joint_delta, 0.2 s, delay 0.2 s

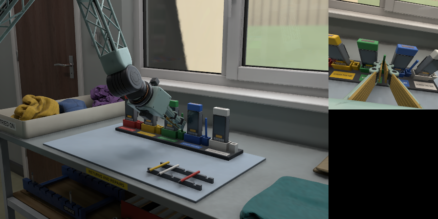R joints 63 41 118 102 48 -155, 615 -599 91, 82 -1 -57, 0 -100 1, 6. Torso joints 19. Base. Camera -415 -1410 439, 74 64 -22, 65 -76 0

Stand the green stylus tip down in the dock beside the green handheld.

R498498498494492508515 B500500500
